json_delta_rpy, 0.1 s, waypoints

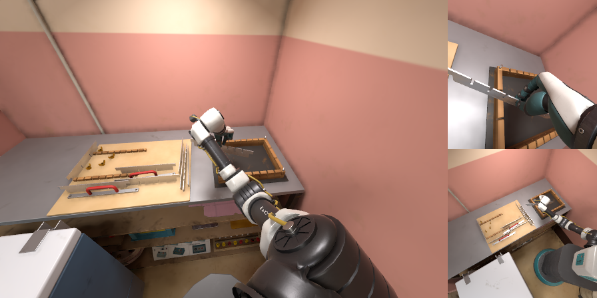R 510 -510 143, 0 -2 -100, 35 -93 2, 0, tips 16 38 125, 23 51 126, 6 54 124, -10 42 58, -21 41 52. Base. Head -45 38. Camera 68 -65 630, 53 -56 -64, -71 -70 2

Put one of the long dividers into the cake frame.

{"arm": {"position": {"x": -27.2, "y": -91.5, "z": 0.6}, "rotation": {"roll": -1.8, "pitch": -0.2, "yaw": 12.7}, "thumb": {"thumb_x": 0.0, "thumb_y": 10.0, "thumb_z": -3.0}, "index": {"index_x": 0.0, "index_y": -0.1, "index_z": -1.0}, "middle": {"middle_x": -0.7, "middle_y": -2.4, "middle_z": -1.4}, "ring": {"ring_x": -0.3, "ring_y": 0.3, "ring_z": -0.3}, "little": {"little_x": 0.6, "little_y": -0.1, "little_z": 0.0}}, "head": {"pan": 0.4, "tilt": 0.2}}
